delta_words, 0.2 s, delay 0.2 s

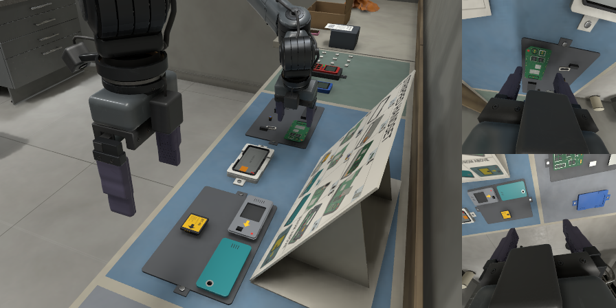R -96 282 366, 0 100 0, -37 0 -93, 94. L 178 476 883, 13 94 32, -92 0 39, 66. Base. Camera 540, 1 56 83, 100 -2 0

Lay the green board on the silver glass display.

R right 0 tipaway 0 L right 16 down 14 away 18 tipaway 0 B500500500
